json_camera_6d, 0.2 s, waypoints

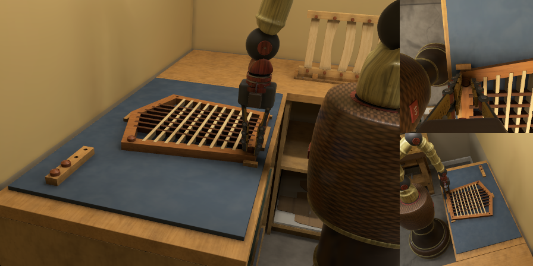R 143 32 1072, -4 90 43, -96 -15 23, 21. Base. Camera 537, 4 -90 -42
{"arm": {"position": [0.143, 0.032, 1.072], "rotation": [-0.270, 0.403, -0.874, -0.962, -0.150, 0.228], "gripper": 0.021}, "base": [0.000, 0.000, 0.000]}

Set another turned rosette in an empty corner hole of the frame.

{"arm": {"position": [0.143, 0.033, 1.073], "rotation": [-0.270, 0.404, -0.874, -0.962, -0.149, 0.229], "gripper": 0.033}, "base": [0.000, 0.000, 0.000]}
